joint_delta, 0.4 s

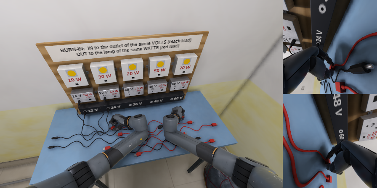R joints 27 29 -62 69 -24 -70 66, 611 -249 19, 14 -64 -76, 98 -3 20, 1, tips 12 33 123, 25 59 124, 6 44 70, -13 40 62. L joints 22 3 -44 57 -36 -99 73, 521 188 21, -25 60 -76, -80 -57 -19, 2, tips 13 -33 123, 25 -58 125, 6 -44 69, -13 -40 61. Torso joints 819. Base. Camera 131 2 725, 70 2 -72, 3 -100 0

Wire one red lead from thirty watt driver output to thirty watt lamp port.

R502532512573525464464499t507510498i499490497m500500495r500501495 L493514510570491463454498t507490498i499512496m500500495r500499496 B500500500
